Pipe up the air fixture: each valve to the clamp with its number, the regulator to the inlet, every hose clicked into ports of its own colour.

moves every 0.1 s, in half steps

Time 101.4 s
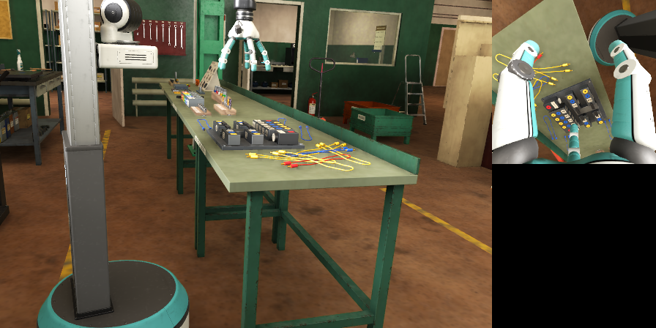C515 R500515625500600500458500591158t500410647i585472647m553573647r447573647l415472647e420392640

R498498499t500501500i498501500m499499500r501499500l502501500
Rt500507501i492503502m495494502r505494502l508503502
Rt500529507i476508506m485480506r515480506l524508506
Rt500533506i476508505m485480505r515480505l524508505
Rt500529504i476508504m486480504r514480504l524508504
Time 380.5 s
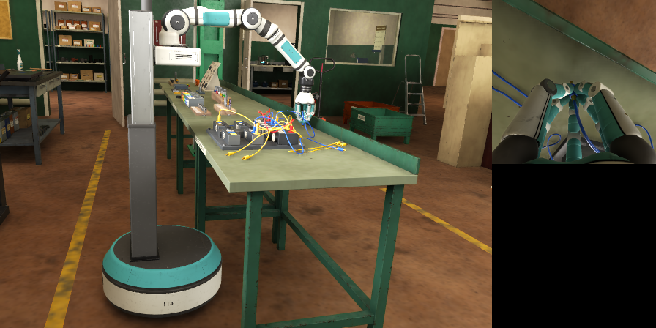C515 R583589804500600500477500403008t500486647i513496647m506509648r494509648l487497647e504466777

R498486498t500514499i495501498m496498497r504498498l505501498
R498462498t500515498m495495495r506494496
R496430496500498500500t500517494m493491493r507490493l506499498
R489400491500496500500t500517490m492486490r507485490l505499498
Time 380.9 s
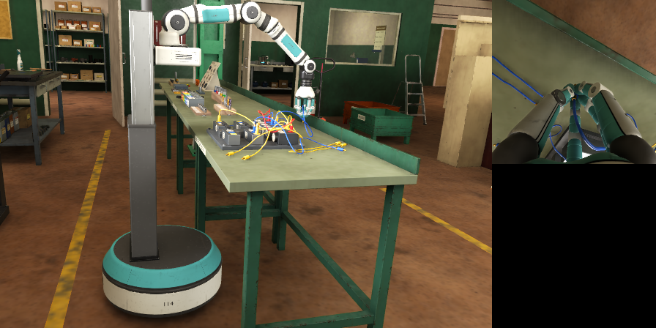C515 R582578803500600500478500402008t500490651i512497647m507512648r494512649l488497648e503459777

R474388479500486500500t500506494m490482488r507482489
R450396462500470500500t500492499m492482489r507479487
R428420446500456502500
R411450432500444502500t500506495m498498500r502498499
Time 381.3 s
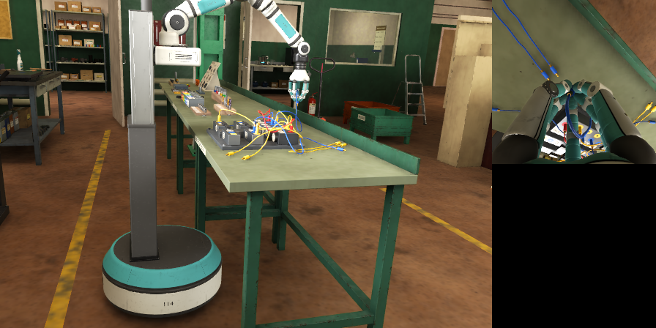C515 R570558794500600501504501400006t500479651i513493648m505502644r494502645l487493648e495434772

R404474427500438502500t500517490i495504497m498504502r503505501l505504497
R402486426498436500500t500526484m498509504r505510503
R406492427498434500500t500529481i495501497m497507502r506508501l506501497
R407494429500434502500t500528481i495498498m496501499r507501499l505498498
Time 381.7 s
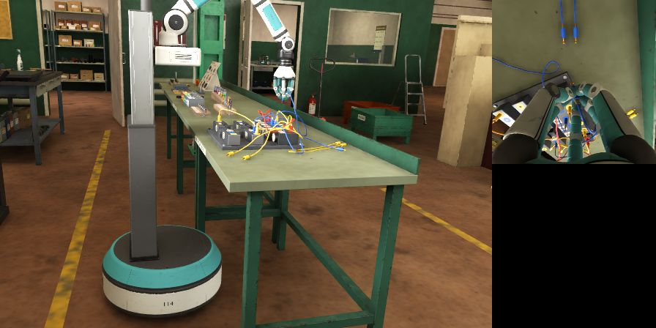C515 R552556781501600500545500411011t500494643i512498647m507515651r494516650l488498647e485417765

R407494429500434502500t500522487i496499499m494490495r508489495l504499499
R405494429500434502500
R402492426500436502500t500479512
R400492424498438500500t500463516
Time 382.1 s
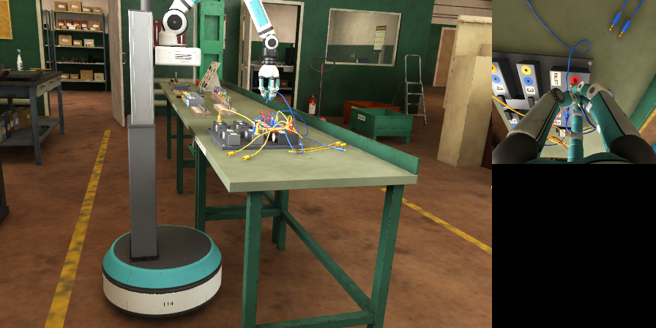C515 R531555765500600501582500443015t500504639i510496647m509519652r495521652l490496647e476407757

R398496424498444500500t500461516r508485493
R396502424500452502500t500459513m491493495r509490494
R407518431500466502500t500497501m494495497r506493496
R428546446t500518495
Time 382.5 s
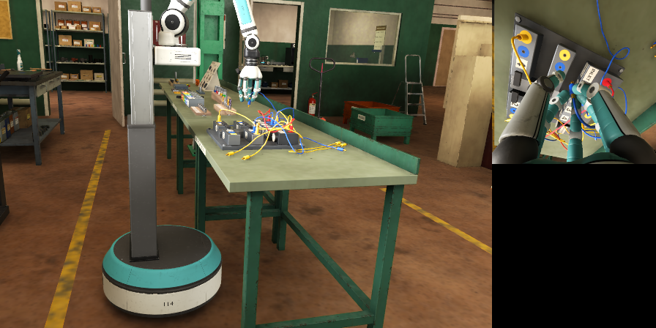C515 R508557748500600501597500476023t500466655i511495647m508509649r496512650l488493648e468400749

R452562462t500526492
R476554481t500518493m493496496r506493495
R491534493
R498514498
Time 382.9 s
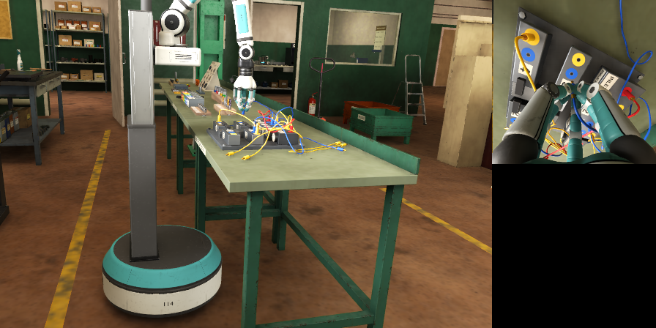C515 R503568744500600500597501476010t500486648i511495647m508509649r496512650l488493648e476406746

R498502500
hold
hold
hold
R489508507
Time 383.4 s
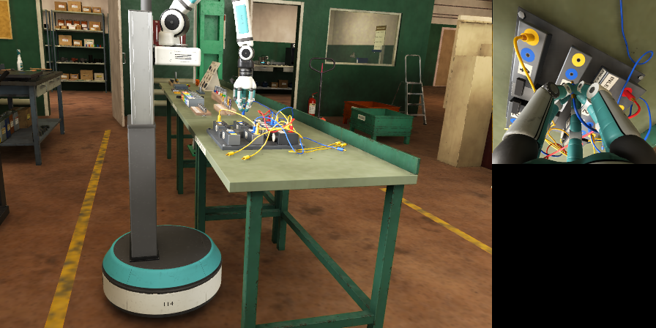C515 R503568744500600500597500476010t500486648i510495647m508509649r496512650l488493648e476407746

R481518512
R485522508
R496518500
R503514494
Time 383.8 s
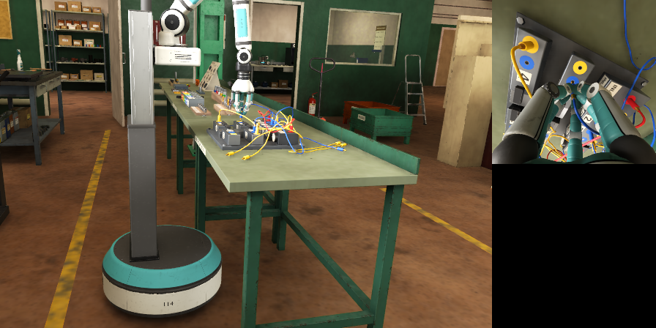C515 R501572746500600500597500476010t500486648i510495647m508509649r496512650l488493648e480410747

R503510492
R501508494
R500506496
R500506498
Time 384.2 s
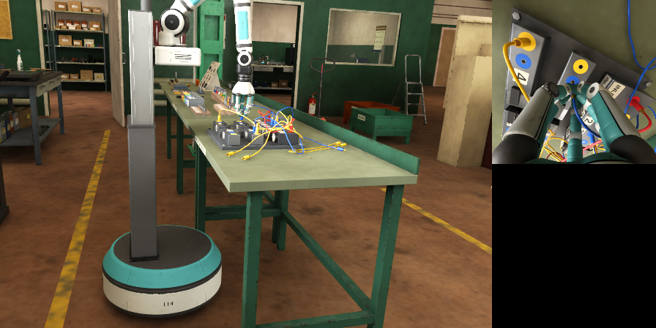C515 R501574745500600500597500476010t500486648i510495647m508509649r496512650l488493648e482412746

R498506498
R496504500
R494502501
R492504501
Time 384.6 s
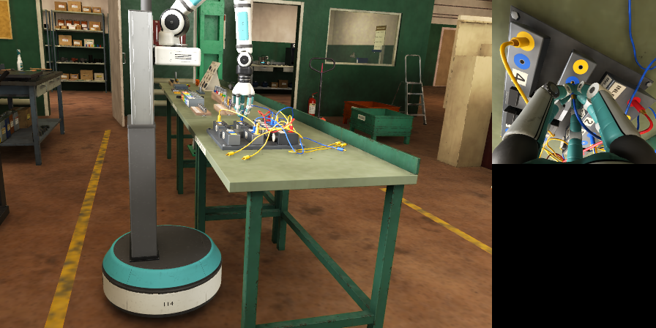C515 R501575745500600500597500476010t500486648i510495647m508509649r496512650l488494648e483412746

R490506501
R492510501
R494512501500498500500
hold
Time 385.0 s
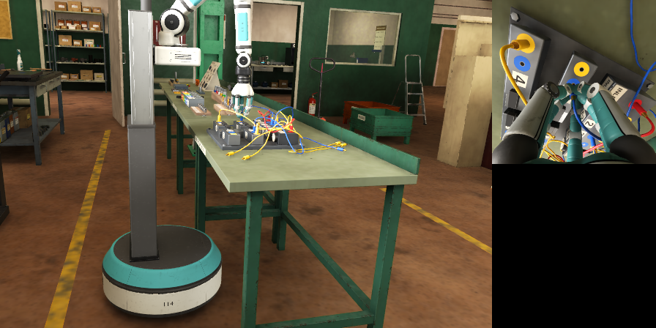C515 R501576746500600500597500477009t500486648i510496647m508509649r496512649l488494648e483413746

hold
hold
R494506499
R492508499l505502498
R494510499
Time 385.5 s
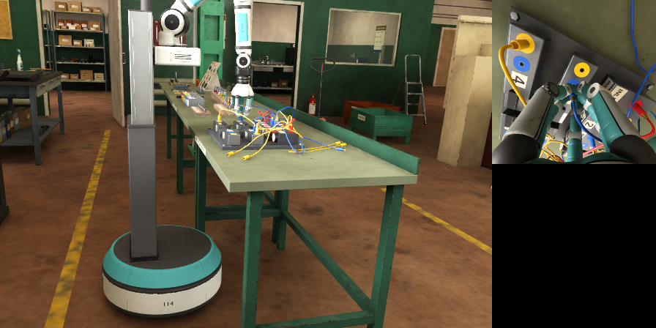C515 R500577746500600500597500477009t500487648i511496647m508509649r496512649l488494648e484414746

R496512500t500504499
R496508498t500507497
R496508500t500510496
Rt500513494
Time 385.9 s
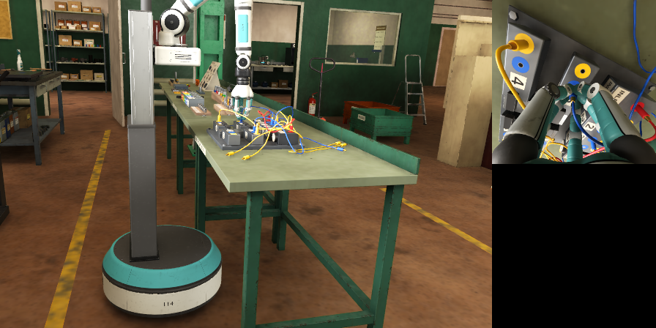C515 R500578746500600500597500477009t500488648i511496647m508508649r496512649l488494648e485415746

R496506500t500514493
Rt500514492i497499499
hold
hold
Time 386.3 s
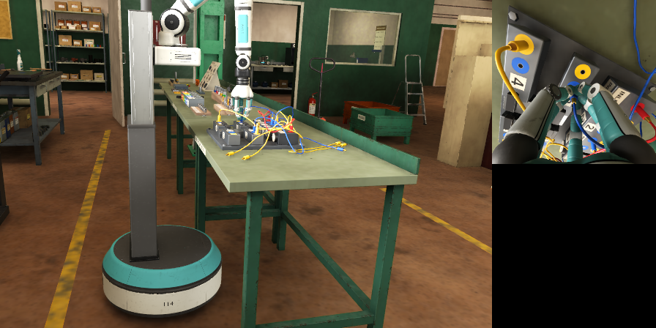C515 R500578746500600500597500477009t500490647i511498647m508510649r497514650l488495648e485415746

R498502498t500499500i498499500m496497498r503496498l503500499
Ri500499500m501500500r499500500l500499500
R498500498i501500500m501500500l499500500
R496496498m501501500r498501500
R496488498t500500499i501500499l499500499
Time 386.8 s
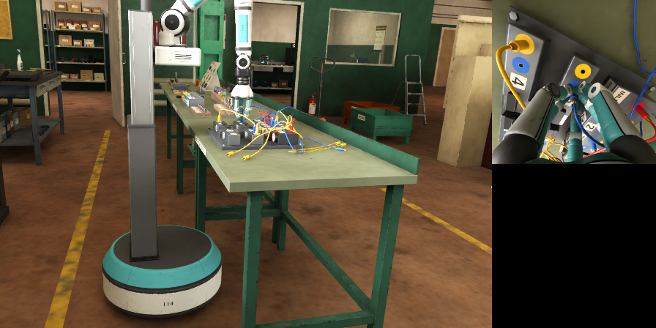C515 R500578745500600500597500477013t500488648i512497647m510511650r495515650l487495649e485415746

R498482498i501500499m501501499r499501499l498500499
R498478500t500495500i504498500m503504499r497503499l495498500
R498478500t500493500i507497500m504505498r494504498l494498500
Rt500494500i506498500m502504498r495501498l496499499
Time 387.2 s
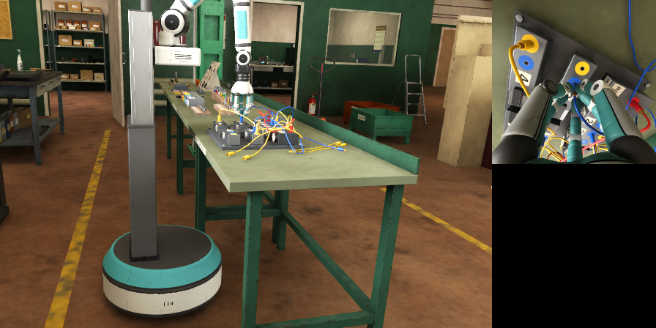C515 R500573745500600500597500477021t500483647i516495646m512514648r492517648l482493648e481411746

R498496498t500497499i503499500m500502499r496499498l499500499
hold
Ri499500500r499498499
R498498500t500509501i494502500m496495500r503494500l506503500
Rt500509501
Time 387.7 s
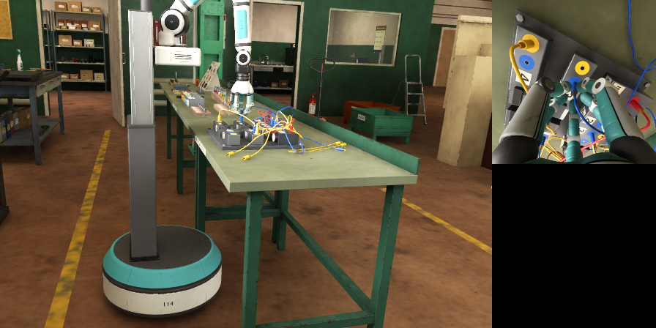C515 R500573745500600500597500477022t500481646i518495647m512515647r489515647l482494647e481411746

Rt500509500i494502500m496495500r504495500l506502500
Rt500505499i494502499m496495499r504495499l506502499
Ri494501499m496495499r503495499l506502499
Ri495501500r504495499
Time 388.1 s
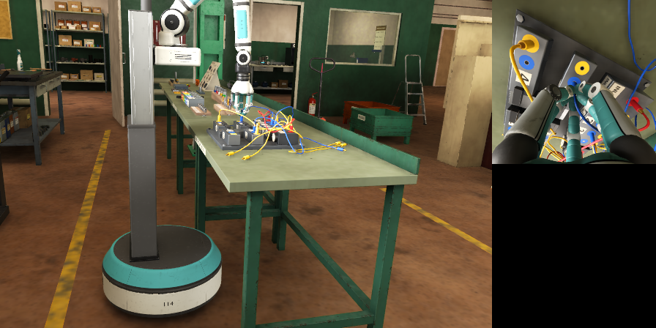C515 R500573745500600500597500477007t500490648i512497647m507510648r493510647l488497648e481411746

Rr503496499
Rr502497499
hold
hold
hold
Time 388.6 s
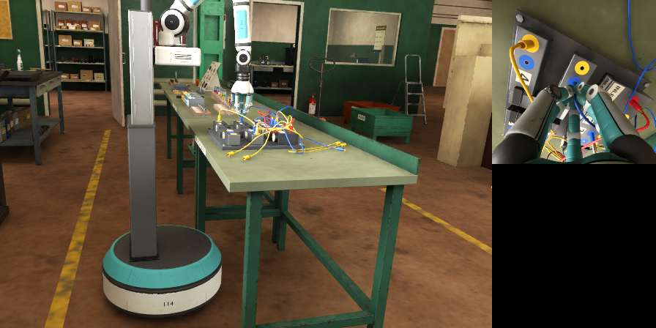C515 R500573745500600500597500477005t500490648i511497649m506509648r495509648l489496648e481411746

R498506498
R498514498
R498520500i497501498m498497498
R498522500i496501497m498495497r501496498l504501498
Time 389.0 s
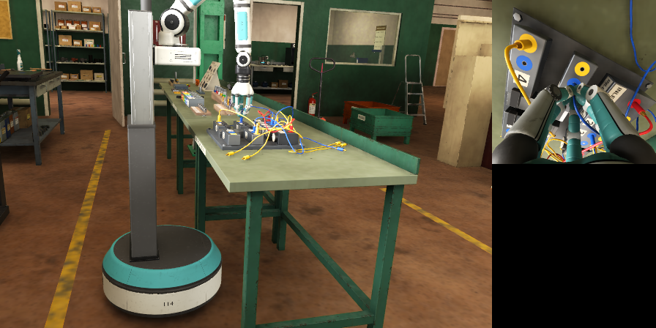C515 R500575745500600500597500477004t500491647i509497647m505508647r495508648l490497648e482412746

R496528498t500504498i495501496m497494497r502494497l506501497
R498530498t500505497i493502495m497493496r502493496l508502496
R498524498t500506496m496493497r502492496l509503496
Rt500508495l510503495
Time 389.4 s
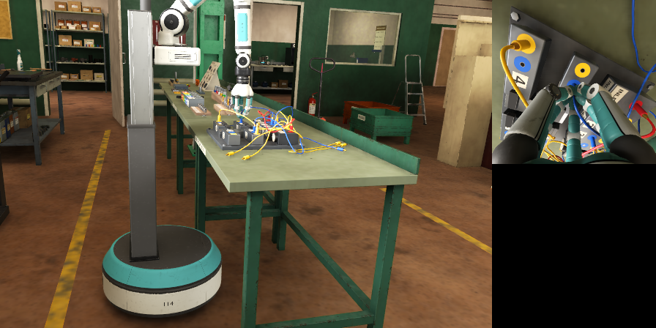C515 R500577745500600500597500477003t500490647i509497646m506507647r495508647l491497647e484414746

R498516498
R498508498
hold
Rt500502500
Rt500504500
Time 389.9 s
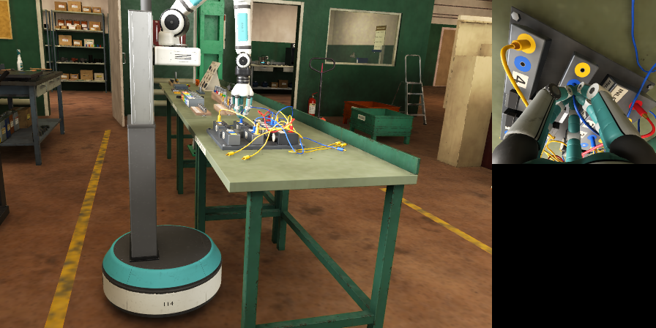C515 R500576745500600500597500477003t500490647i509497646m506507647r495507647l491497647e484413746

Rt500506499
Rt500497500i506498501m504505501r496505501l495498501
Rt500491500m504505501l494498501
R498510498m504505501r496505501l494497501
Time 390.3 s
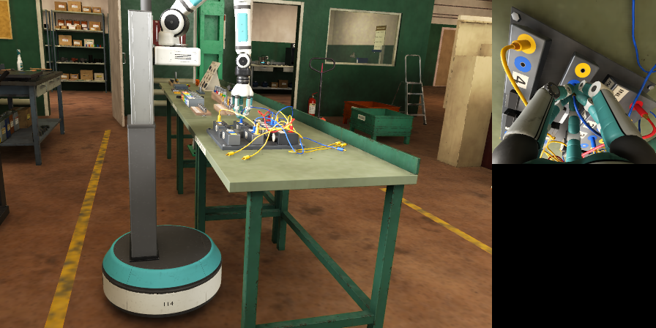C515 R500577745500600500597500477012t500485648i513495647m508510648r492511647l487496648e484414746

Rt500491499i506498500m504505500r496505500l494497500
Rt500490499i503499499m504505500r496505500l498499500
Rt500490498i501500499m504505500r496505500l500500499
Rt500490499i499501500m504506500r496505500l501501499
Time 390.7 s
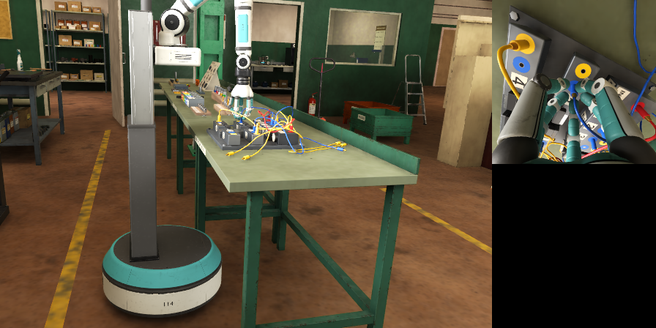C515 R500578745500600500597500477028t500474646i517494646m512516648r488516647l484494648e485414746

R498498500t500487500m503505499r497504499
Rt500491500
Rr499502500
Rm500501500l499500500
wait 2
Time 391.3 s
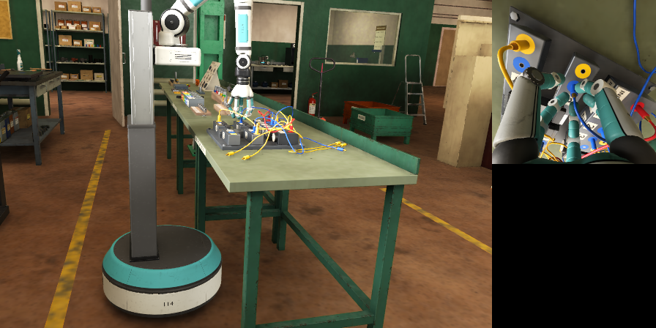C515 R500578745500600500597500477041t500464646i515495647m514520647r486519647l485495647e484414746

R498474500
R498446500
R499418506500496500500
R508402517500486500500
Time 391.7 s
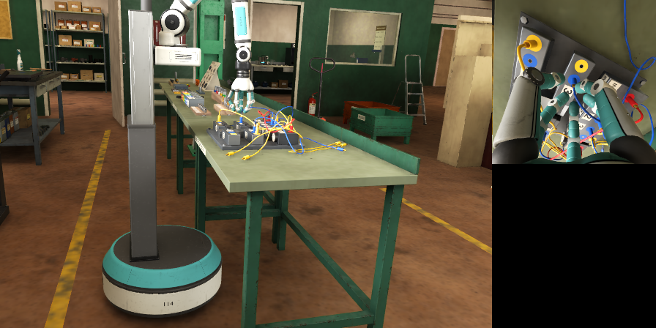C515 R500570746500600500597500477041t500464646i515495647m514520647r486520647l485495647e475406747

R531418546500468502500
R552448572500450504500
R563480582500440504500
R563500580502438504500
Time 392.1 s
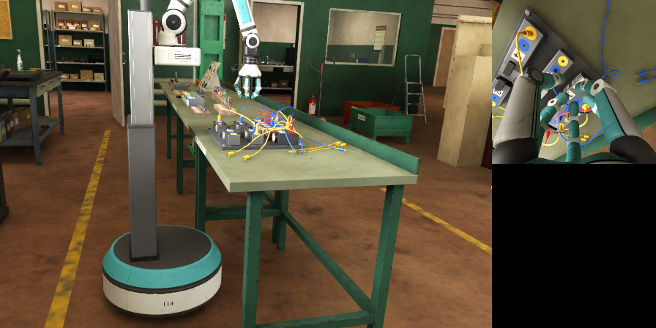C515 R510555760498600499599502511041t500463646i515495647m514520647r486520647l485495647e467400755

R558508575502438504500
R554506571500436502500
R551506568500436500500
R551506568500438502500
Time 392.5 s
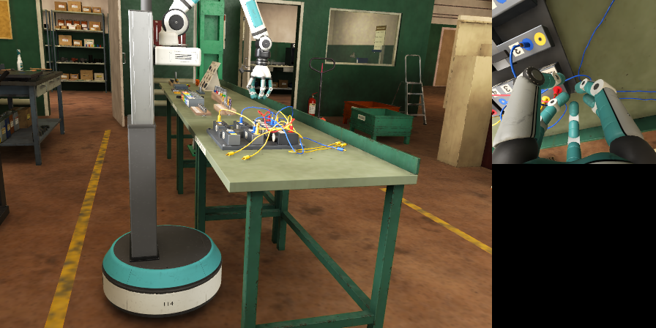C515 R522556776497600497583504556041t500464646i515495647m514520647r486520647l485495647e474406764

R553508568500438502500
R554508571500436502500
R556506573498436500500
R560508577498438500500
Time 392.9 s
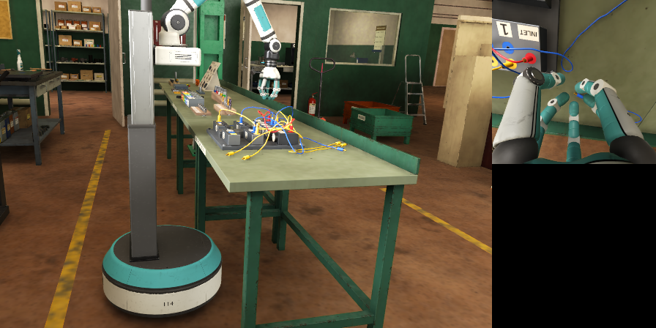C515 R535558792497600494547507588041t500464646i515495647m514520647r486520647l485495647e480414773

R561520583498442500500
R561538583500448500500
R549562566500468500500
R533578542500488500500
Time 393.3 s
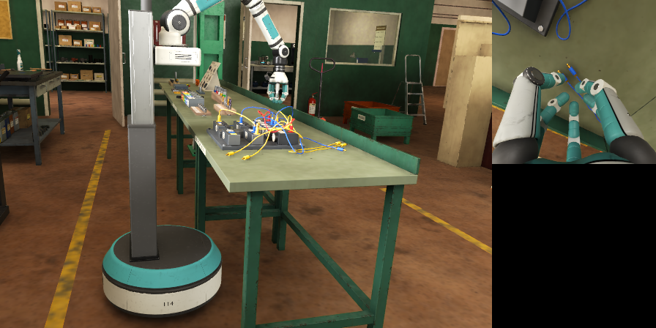C515 R548567809498600492512509599041t500464646i515495647m514520647r486520647l485495647e488428784

R516568518
R506546505502500498500
R498522498
hold
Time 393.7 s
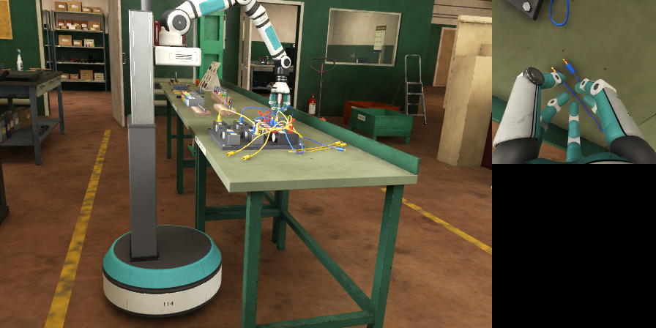C515 R550578812499600492511508599041t500464646i515495647m514520647r486520647l485495647e492438787

hold
hold
hold
R497520492
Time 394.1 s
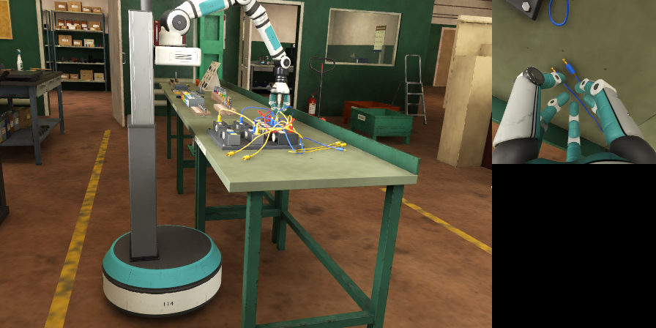C515 R550579812499600492511508599041t500464646i515495647m514520647r486520647l485495647e492438787

R496544485500502500500
R494560483
R494562485500502498500
R493550487
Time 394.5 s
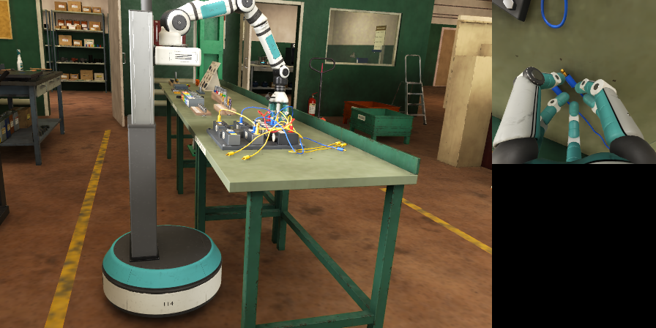C515 R549590810499600492512508599041t500464646i515495647m514520647r486520647l485495647e495446787

R497532494
R498520498
R498516498
hold
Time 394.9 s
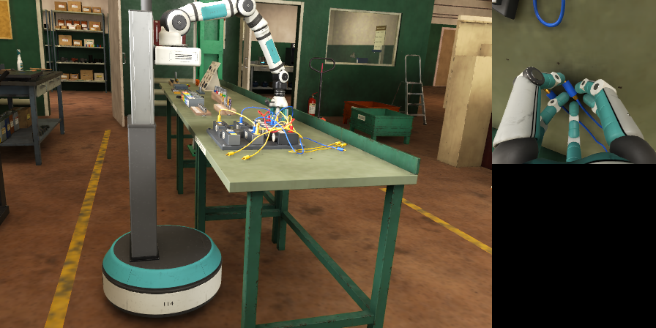C515 R549596809499600492512508599041t500463646i515495647m514519647r486519647l485495647e497450788

Rt500500501
Rt500501501
hold
Rt500502500m500501500r499501500
R498502498t500502499m501501500
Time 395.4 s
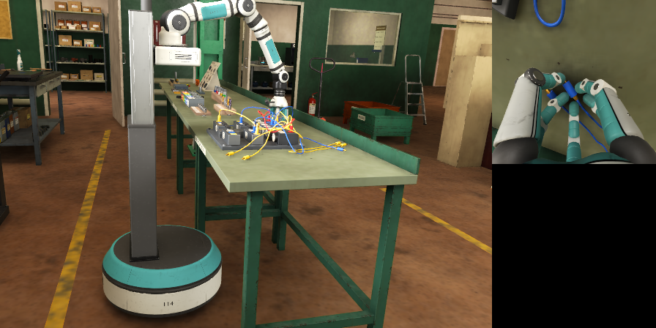C515 R549596809499600492512508599041t500464647i515495647m514520647r486520647l485495647e497450788

hold
Rt500501498
Ri497501500l503501500
Rt500498499m501502501r499501501l504501499
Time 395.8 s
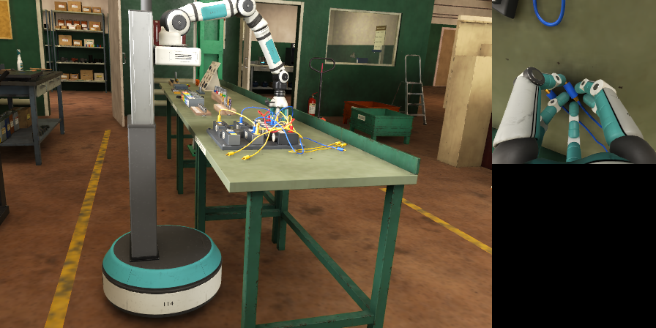C515 R549597809499600492512508599039t500465645i515495647m514519646r486519646l485495647e497451788

Rt500497500i496501499
Rt500497501i495502498m500502501r500501501l505502498
Rt500499502i495502498m499501501
Ri495501498
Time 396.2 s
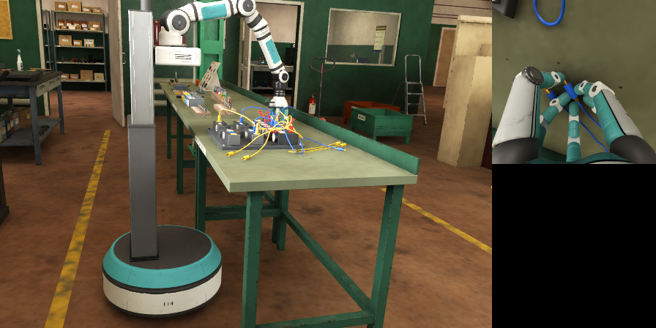C515 R549596809499600492512508599041t500462646i513497647m514519646r486519646l487497647e497451788

Rm498501501
hold
hold
hold
R498482496506500501500t500501499m502501500
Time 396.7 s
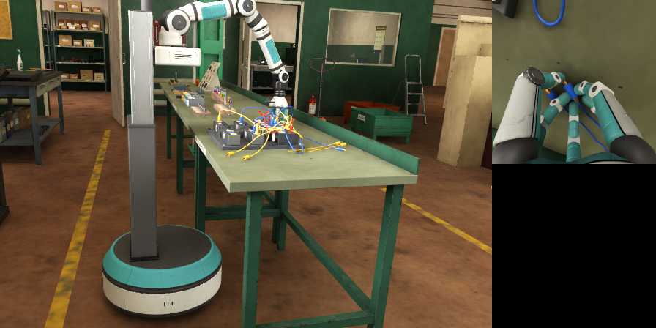C515 R549596809499600493512507599040t500463647i513497647m513519647r486519647l487497647e497451788

R498466496510500499500t500502498m504502500r499502500
R498460496510500497500t500501500m503501500r499501500
R496466498508500499500m501500500
R498478498t500499501m499500500r500499500
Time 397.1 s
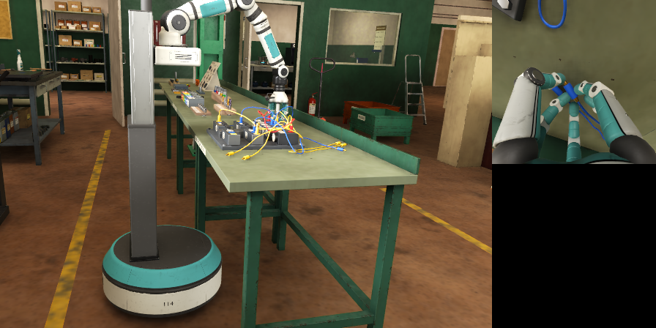C515 R549589809500600500512500599042t500464647i512497647m516520647r485521647l487497647e495443785

R500492498502500500500
hold
hold
Rt500510500m495493500r505493500
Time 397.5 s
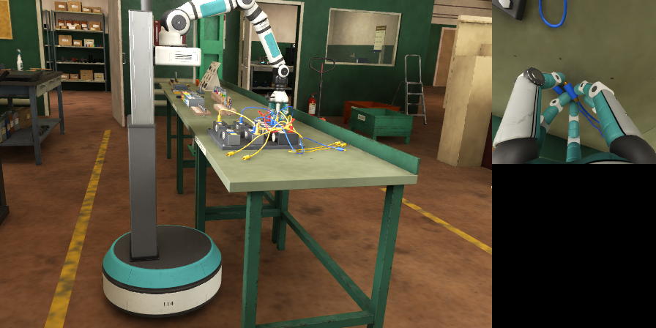C515 R549589809500600500512500599041t500464647i512497647m515520647r485520647l487497647e495443784

Rt500511503
Rt500511503m495493500r505493500
Rt500511502m495493500r505493500
Rt500512501m495493499r505493499
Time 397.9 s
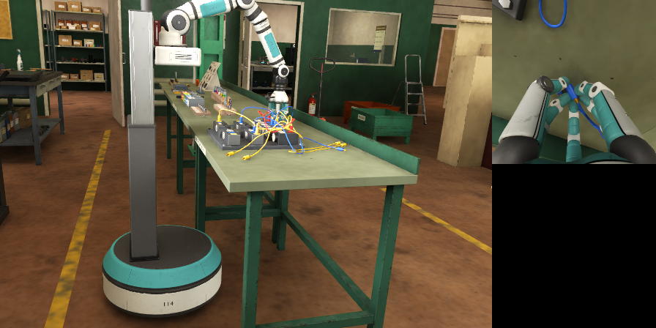C515 R549589809500600500512500599022t500474651i513497647m509512647r491512648l487498647e495443784

Rt500513500m495493499r505493499l504499498
Rt500515498m495493499r505493499
hold
hold
